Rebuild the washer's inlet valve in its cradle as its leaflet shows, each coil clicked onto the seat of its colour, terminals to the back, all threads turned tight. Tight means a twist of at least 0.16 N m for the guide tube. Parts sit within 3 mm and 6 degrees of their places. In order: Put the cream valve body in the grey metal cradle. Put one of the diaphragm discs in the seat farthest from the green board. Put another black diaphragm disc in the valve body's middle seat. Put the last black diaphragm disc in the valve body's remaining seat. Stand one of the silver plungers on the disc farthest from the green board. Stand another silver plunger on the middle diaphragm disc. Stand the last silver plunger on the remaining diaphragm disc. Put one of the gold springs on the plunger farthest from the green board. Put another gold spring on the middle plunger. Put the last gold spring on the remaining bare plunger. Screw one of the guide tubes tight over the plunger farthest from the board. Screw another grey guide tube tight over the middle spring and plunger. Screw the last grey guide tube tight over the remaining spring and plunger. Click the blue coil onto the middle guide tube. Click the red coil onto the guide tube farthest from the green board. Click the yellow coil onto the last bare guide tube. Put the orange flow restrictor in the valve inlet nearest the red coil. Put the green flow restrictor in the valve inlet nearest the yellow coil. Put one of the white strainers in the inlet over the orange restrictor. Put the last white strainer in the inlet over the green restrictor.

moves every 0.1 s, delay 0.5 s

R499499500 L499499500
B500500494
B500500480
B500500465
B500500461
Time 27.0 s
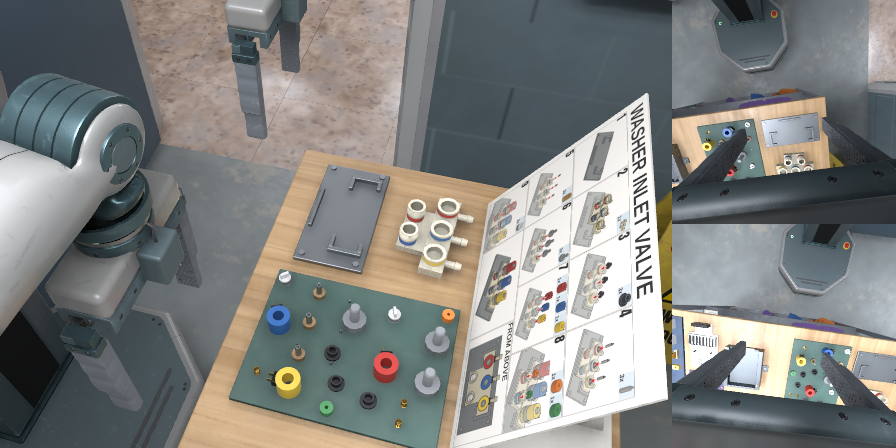C551 R460639329500600500526500597128e418584257 L482637418500600500526500597128e482588500

B500500471
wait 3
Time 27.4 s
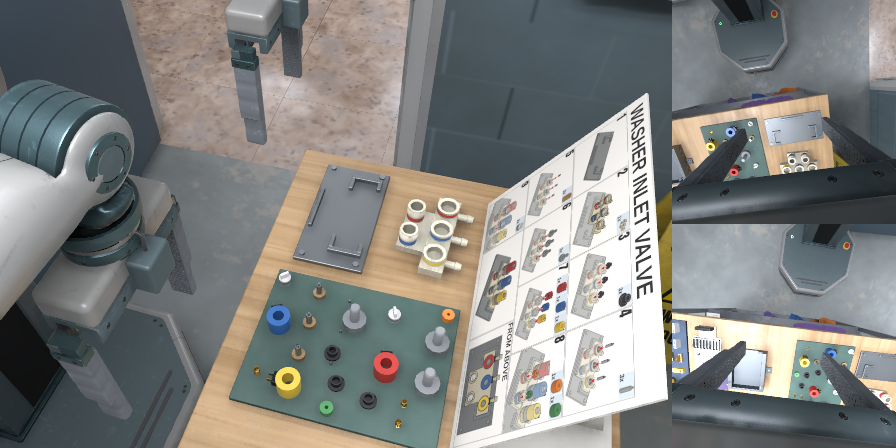C551 R457639326500600500529500596128e415584255 L483637413500600500529500596128e484588497

hold
hold
hold
R494499493 L499500500
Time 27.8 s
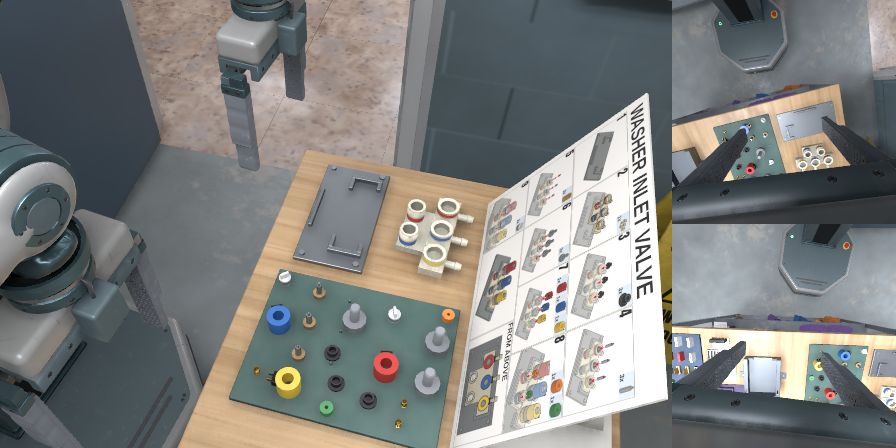C551 R451639318500600500536500593128e402584250 L483637403500600500535500593128e491588486

R490498485 L501501501
R483498472 L505504501
R477497462 L510508501
R473497456 L520516501
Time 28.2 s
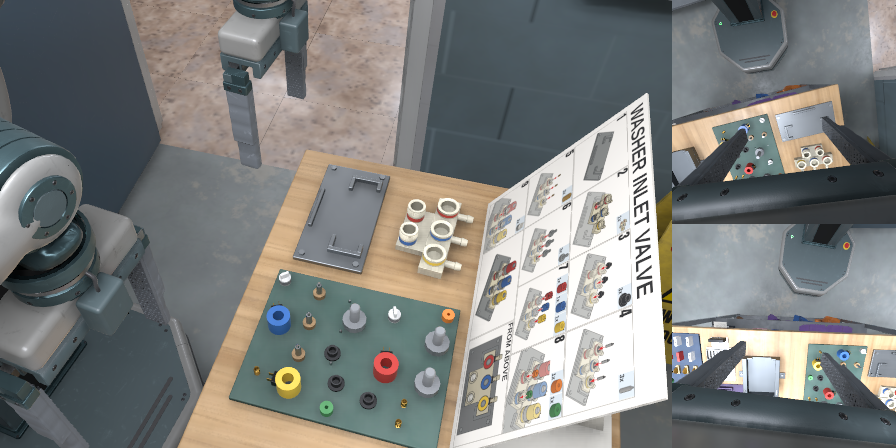C551 R452639318500600500535500594128e403584251 L483637404500600500535500594128e491588486

R473497456 L529523501
R477498463e460505484 L539531502500499500500
R483498472e470503489 L546537503500498499480
R490498484e482499494 L551540504
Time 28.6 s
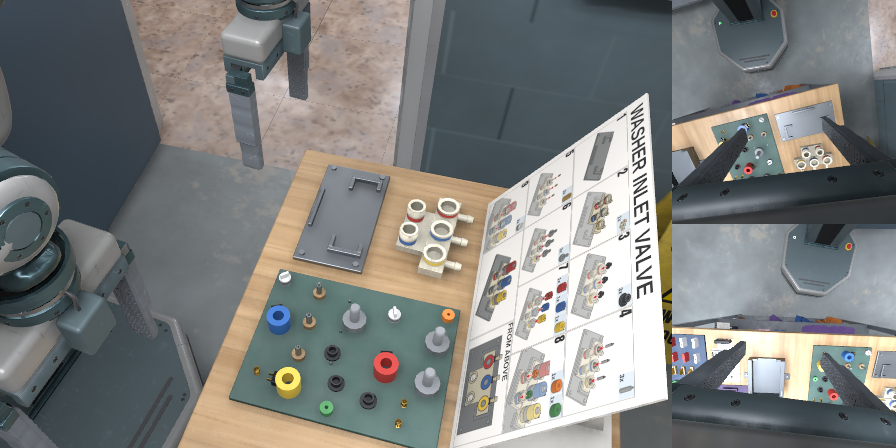C551 R449638313500600500535500594128e399585248 L484638404500600500535500594128e491589487

Re494500498 L553542504500498499490
L553542503
L553542503
L552542503500499498500
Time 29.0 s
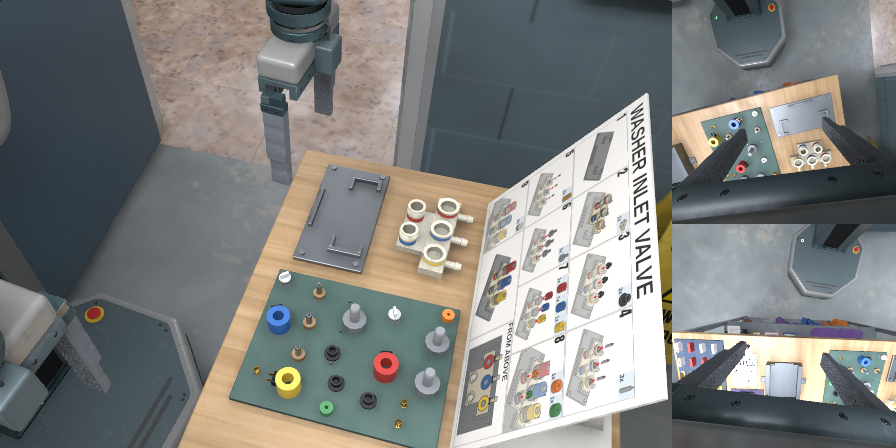C551 R441638299500600500535499594128e383588241 L494646404499600500535500594123e491594488

L550541503500499498500
L544540503
L536536502
L525529502500499499500
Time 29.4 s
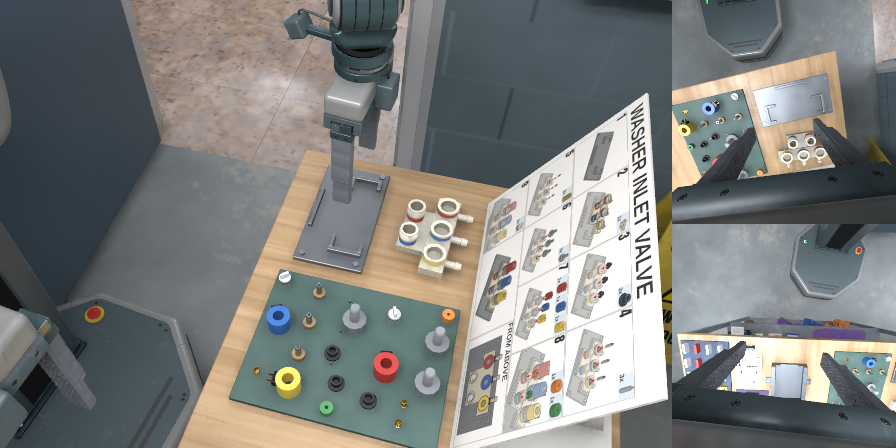C551 R439638296500600500535500594128e378588239 L511660405499600500533500594098e491601487

L515521500
L507513501
L502507500
hold
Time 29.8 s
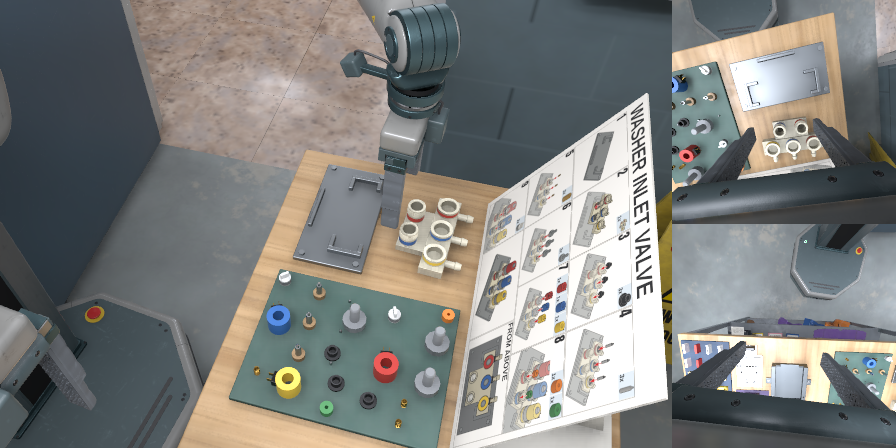C551 R439638296500600500535500594128e379588239 L527674406499600501532500595098e492608484

hold
hold
hold
hold
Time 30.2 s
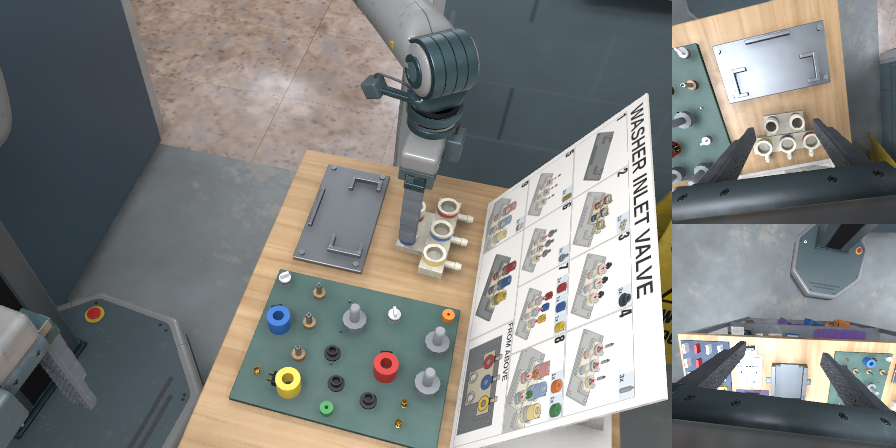C551 R439638296500600500535500594128e379588239 L533681406499600501531500595098e493612481

R498499501 L499499501
L499498502
R498498501
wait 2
R499499501
L499499500
L499500500
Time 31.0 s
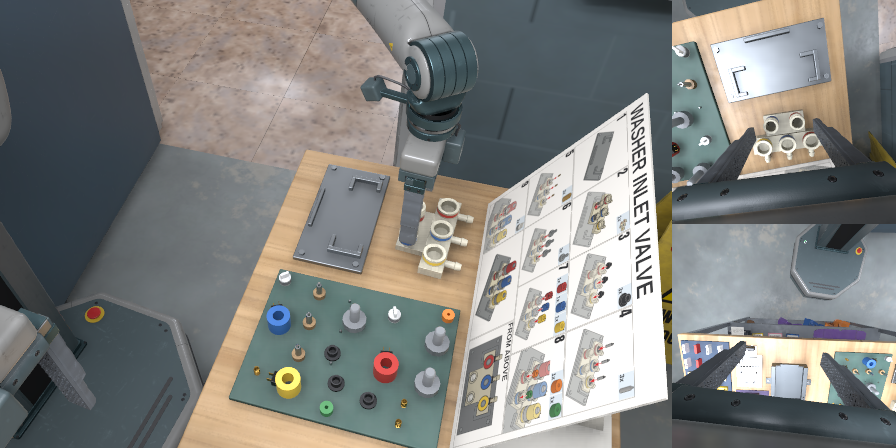C551 R439638296500600500535500594128e379588239 L533681406500600501531500595098e493612481

L500506500499500499500
L501513499
L501522500
L500527500
L499526500
L499521500
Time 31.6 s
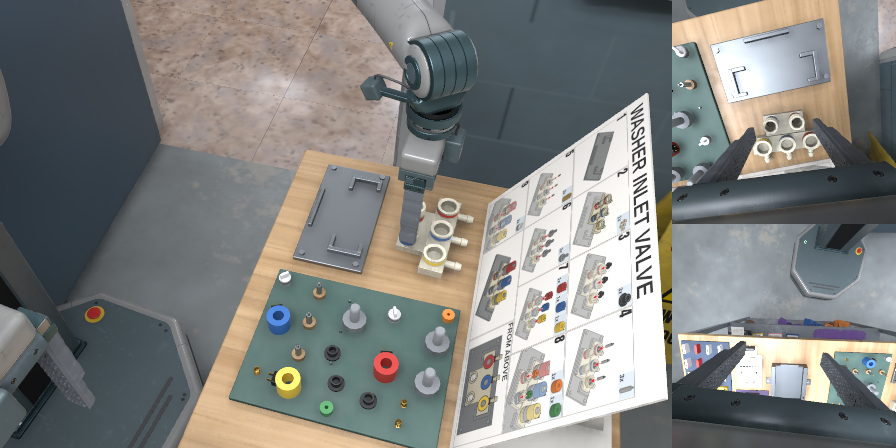C551 R439637296500600500535500594128e379588239 L533681406500600501531500595098e493612482

L499512500
hold
hold
hold
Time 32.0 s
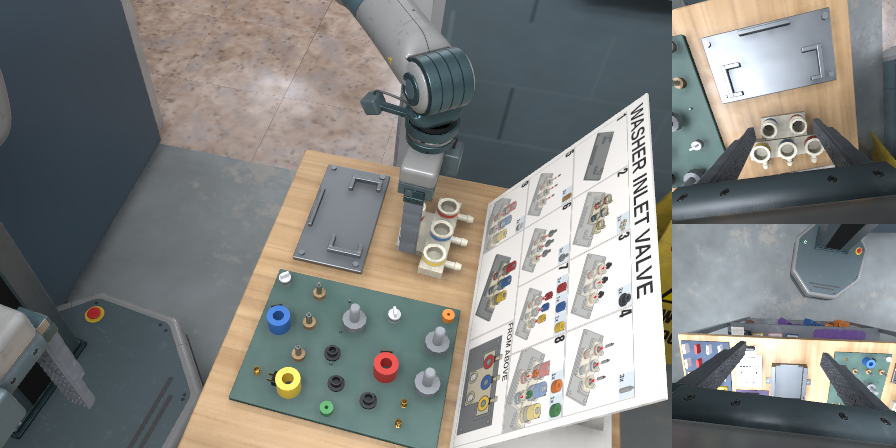C551 R439637296500600500535500594128e379588239 L533689406500600500531500595098e492615481

L499499500500500500474
hold
hold
hold
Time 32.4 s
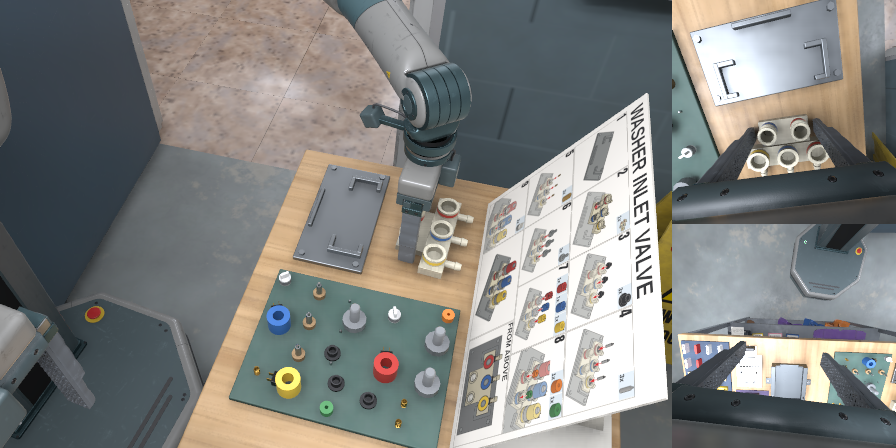C551 R439637296500600500535500594128e379588239 L533693406501600500531500595098e492618481

L499498501
L499497501500500500492
L499493501
L500487501
L495478502
L487470504
L474470507499499500500e497485517
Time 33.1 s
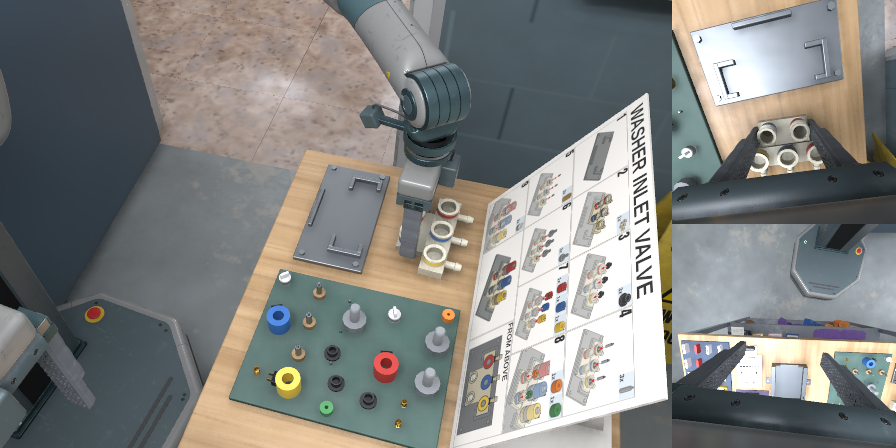C551 R439637296500600500535500594128e379588239 L533693406500600500531500595080e492618481

L461477512500498500500
L451487515500497501500
L446496517500497501500
L446501516500496501500
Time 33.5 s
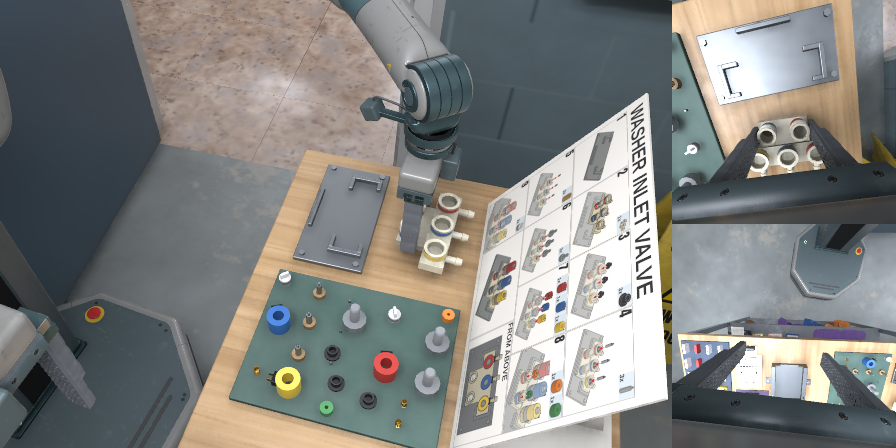C551 R439637296500600500535500594128e379588239 L533689406500600500531500595080e492617481

L447506515
L455509513500497501500
L467511510
L480510506
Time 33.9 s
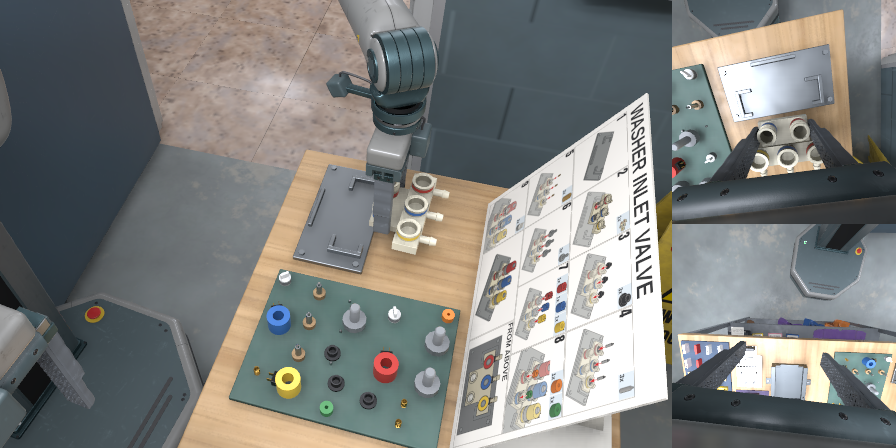C551 R439637296500600500535500594128e379588239 L521682410501600500529500596080e490613489

L490508503
L495505501
hold
hold
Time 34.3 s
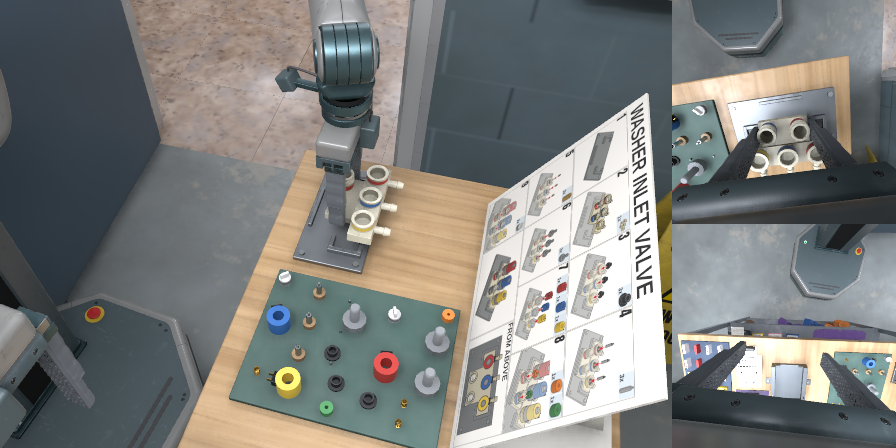C551 R439637296500600500535500594128e379588239 L504684415501600500526500597080e487614497

L499499500
hold
hold
hold
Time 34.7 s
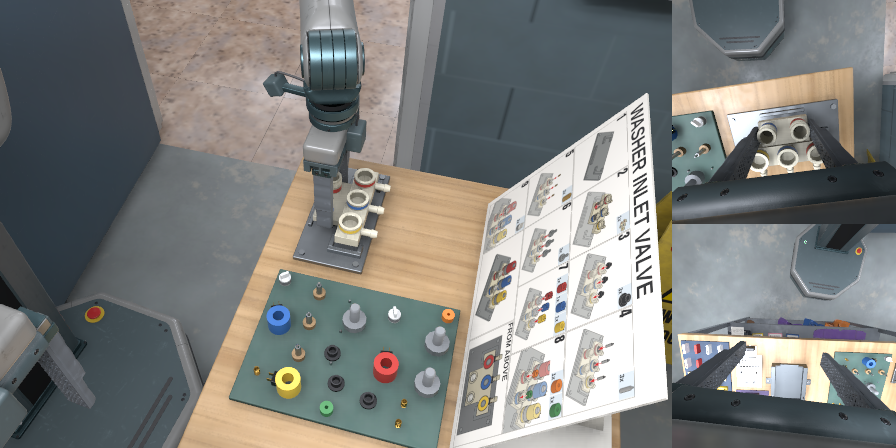C551 R439637296500600500535500594128e379588239 L501687416500600500525500597080e486616499

hold
L499501501
L498502501500501500500
L498504501
L499505501
L499505501
L499505501
L499505500
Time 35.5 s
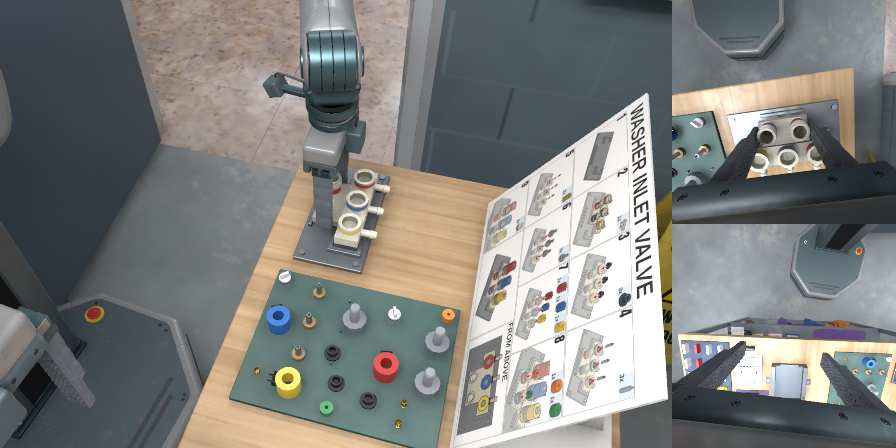C551 R439637296500600500535500594128e379588239 L501687416500600500525500597080e486616499

L499505500
L499505500
L499504500
L499499500
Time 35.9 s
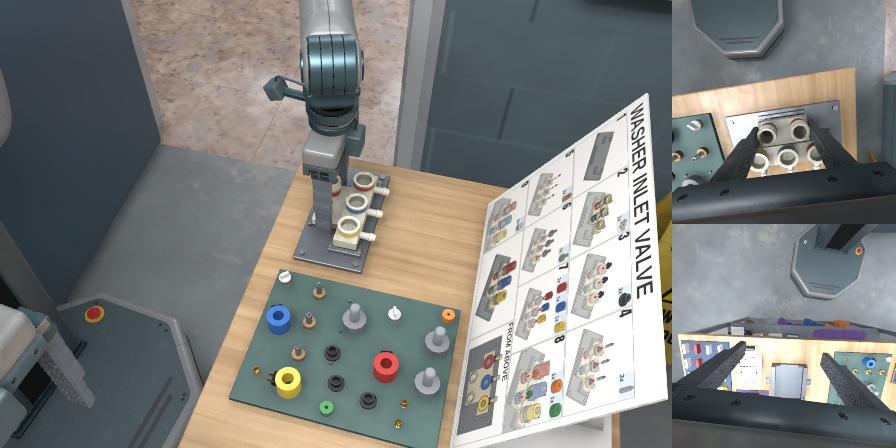C551 R439637296500600500535500594128e379588239 L501689416500600500526500596080e485617499

hold
L499498501
hold
hold
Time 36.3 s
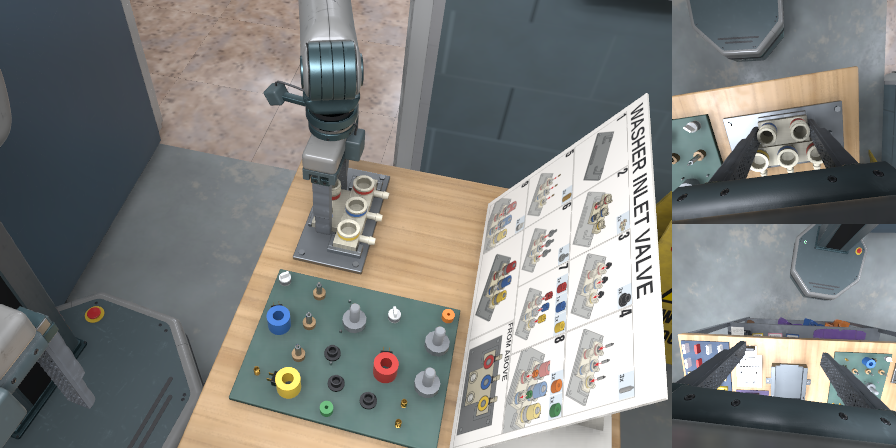C551 R439637296500600500535500594128e379588239 L501691416500600500526500597080e485618499

hold
L499499500500500500513
hold
hold
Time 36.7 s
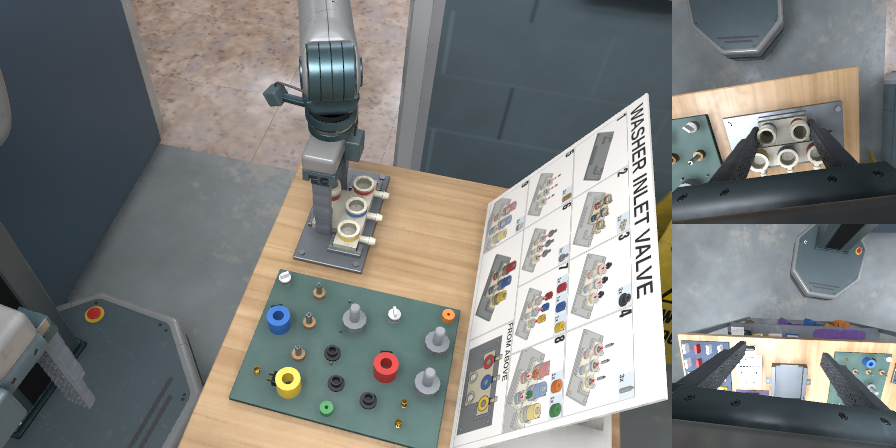C551 R439637296500600500535500594128e379588239 L501691416500600500526500597080e485618499

hold
hold
L499498501
L499496501
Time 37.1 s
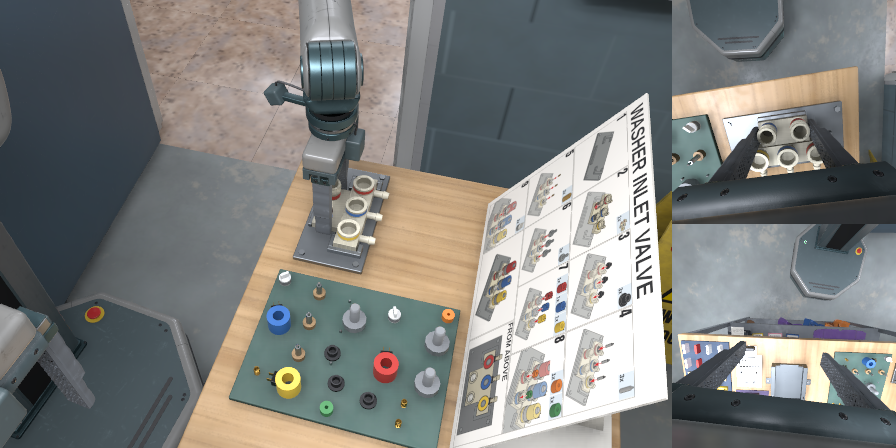C551 R439637296500600500535500594128e379588239 L501691416500600500526500597088e485618499

L499490501
L499483500
L499470497
L499459491
L499459474
L500468454500500500486
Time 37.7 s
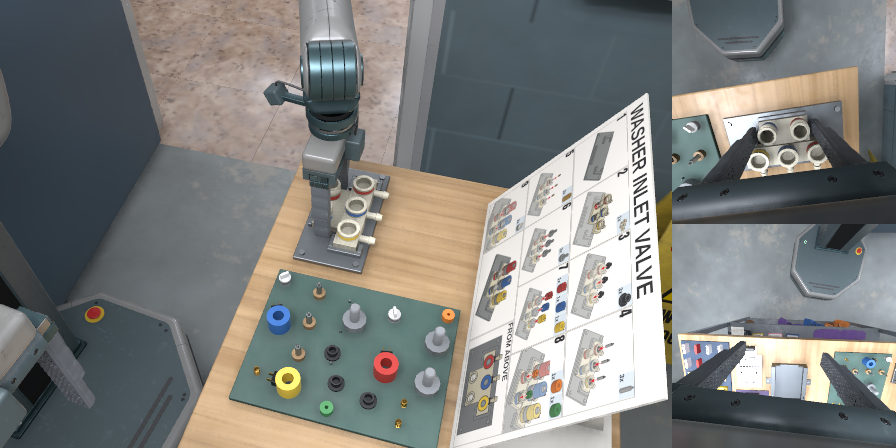C551 R439637296500600500535500594128e379588239 L501691416500600500526500596093e485618499

L500482437
L500491429500500500460
L500496427500500499460
L500497427500500499478e514497426
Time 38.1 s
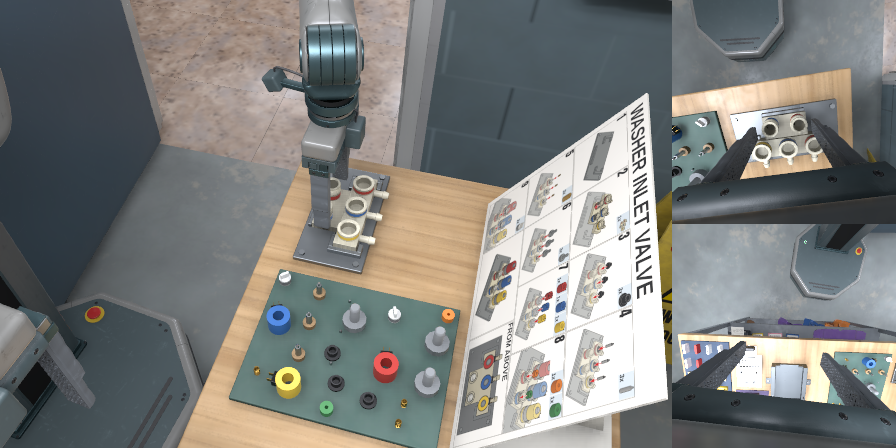C551 R439637296500600500535500594128e379588239 L501683415500600500526500597093e486614499

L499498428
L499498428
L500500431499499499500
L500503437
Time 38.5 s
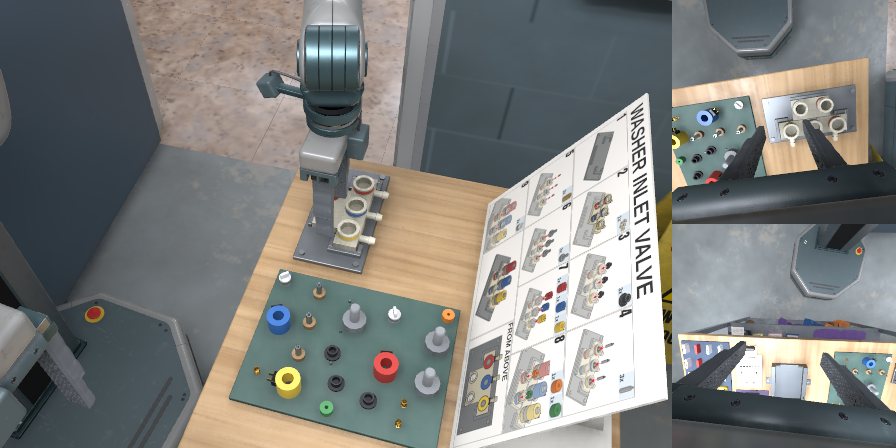C551 R439637296500600500535500594128e379588239 L501675397500600500526500596049e493612482

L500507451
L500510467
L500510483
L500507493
